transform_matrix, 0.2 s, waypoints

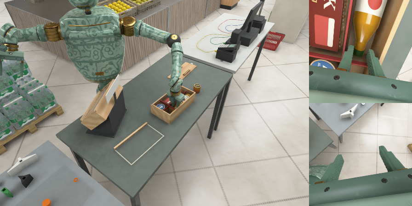R 391 -404 415, 46 -21 -86, 21 -92 34, 80. L 414 493 63, -6 6 -100, 76 65 0, 30. Base. Camera 1392 224 1020, -73 9 -68, 14 99 -2
right matrix: 0.863 0.207 0.461 0.391 0.334 -0.918 -0.213 -0.404 0.379 0.338 -0.861 0.415; gripper: 0.080
left matrix: -0.650 0.758 -0.059 0.414 0.755 0.652 0.064 0.493 0.087 -0.003 -0.996 0.063; gripper: 0.030
base: 0.000 0.000 0.000

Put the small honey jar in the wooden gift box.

left matrix: -0.656 0.752 -0.060 0.413 0.750 0.659 0.063 0.494 0.087 -0.003 -0.996 0.096
